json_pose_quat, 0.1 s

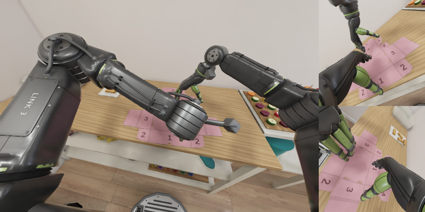R 529 -78 149, -6 -22 -97, 19 96 -23, 96, tips 15 -12 123, 21 106 124, 4 106 125, -13 107 122, -28 104 102. L 376 -45 150, 13 -1 -99, -99 5 -13, 96, tips 15 12 123, 21 -106 124, 4 -106 125, -13 -107 122, -28 -104 102. Base. Head 8 43. Camera 106 11 494, 72 10 -68, 14 -99 0
{"right": {"position": [0.529, -0.078, 0.149], "rotation": [0.021, -0.096, -0.989, 0.115], "gripper": 0.096, "thumb": [0.015, -0.012, 0.123], "index": [0.021, 0.106, 0.124], "middle": [0.004, 0.106, 0.125], "ring": [-0.013, 0.107, 0.122], "little": [-0.028, 0.104, 0.102]}, "left": {"position": [0.376, -0.045, 0.150], "rotation": [0.044, -0.686, 0.724, -0.049], "gripper": 0.096, "thumb": [0.015, 0.012, 0.123], "index": [0.021, -0.106, 0.124], "middle": [0.004, -0.106, 0.125], "ring": [-0.013, -0.107, 0.122], "little": [-0.028, -0.104, 0.102]}, "base": [0.000, 0.000, 0.000], "head": [0.138, 0.750]}

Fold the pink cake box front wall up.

{"right": {"position": [0.529, -0.072, 0.150], "rotation": [0.013, -0.084, -0.989, 0.122]}, "left": {"position": [0.375, -0.044, 0.150]}, "head": [0.137, 0.750]}
